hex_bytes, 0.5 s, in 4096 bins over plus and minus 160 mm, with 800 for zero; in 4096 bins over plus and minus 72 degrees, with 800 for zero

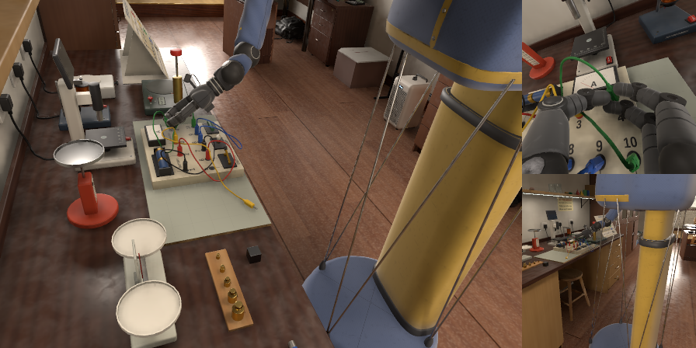R -246 602 1057, -74 57 -37, -20 33 92, 0, tips 0 -9 158, 15 15 161, -15 1 158. Base. Camera 1431, 5 59 81, 100 -9 0

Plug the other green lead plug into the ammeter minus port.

7C681A7FB800800800FFF80081F7E28007E77EF8007E17EA800800800
